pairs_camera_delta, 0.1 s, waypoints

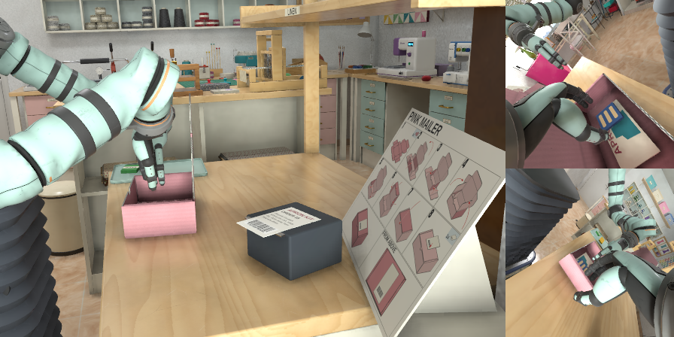R -170 16 813, 9 93 36, -32 -32 89, 34, tips 13 16 105, 17 63 105, 3 63 105. L -196 14 1006, 4 96 26, -16 -25 95, 55, tips 12 -6 104, 18 -73 105, 3 -73 105. Base. Camera 1142, -3 -97 -26

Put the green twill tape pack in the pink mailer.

R: position x=+0 y=-1 z=+1 rotation rx=-0.1 ry=+0.0 rz=+0.0 grip=+1 thumb thumb_x=+0 thumb_y=+0 thumb_z=+0 index index_x=+0 index_y=+0 index_z=+0 middle middle_x=+0 middle_y=+0 middle_z=+0 | L: position x=-8 y=-29 z=+71 rotation rx=-0.7 ry=-8.4 rz=-1.9 thumb thumb_x=+0 thumb_y=+0 thumb_z=+0 index index_x=+0 index_y=+0 index_z=+0 middle middle_x=+0 middle_y=+0 middle_z=+0 | base forward=-1 left=+0 turn_left=+0.0
